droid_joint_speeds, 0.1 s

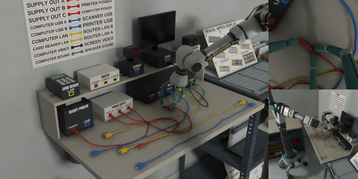R joints 62 81 -97 109 59 -51 -124, 481 -509 864, 23 -6 -97, -94 25 -24, 27, tips 0 -47 199, 6 3 200, -6 3 200. Torso joints 483. Base. Camera 107 860 1621, 35 -84 -42, -93 -38 -1

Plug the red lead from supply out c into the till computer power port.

[0.00, 0.00, 0.00, 0.00, 0.00, 0.00, 0.00, 0.85, 0.000, 0.000, 0.000, 0.000, 0.000, 0.000, 0.000, 0.000, 0.000, 0.000, 0.000, 0.000, 0.00]
